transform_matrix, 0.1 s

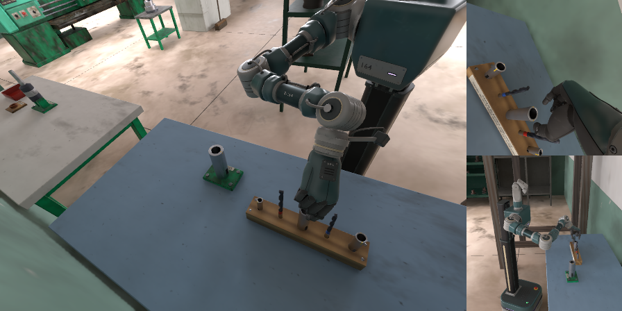R 547 141 953, 23 -22 -95, 70 71 0, 25, tips 15 19 125, 15 76 125, 6 43 74, -10 40 66, -22 39 60. Base. Camera 788 265 1431, -32 -58 -75, -79 60 -13
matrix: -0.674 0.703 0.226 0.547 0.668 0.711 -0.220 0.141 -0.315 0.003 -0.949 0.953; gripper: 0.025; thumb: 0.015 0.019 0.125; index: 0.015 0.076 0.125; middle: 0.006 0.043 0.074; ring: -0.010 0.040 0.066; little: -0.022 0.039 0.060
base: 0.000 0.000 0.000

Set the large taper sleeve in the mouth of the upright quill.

matrix: -0.675 0.703 0.226 0.547 0.667 0.711 -0.220 0.142 -0.315 0.002 -0.949 0.929; gripper: 0.017; thumb: 0.015 0.025 0.125; index: 0.015 0.071 0.125; middle: 0.006 0.043 0.075; ring: -0.010 0.040 0.065; little: -0.021 0.039 0.059
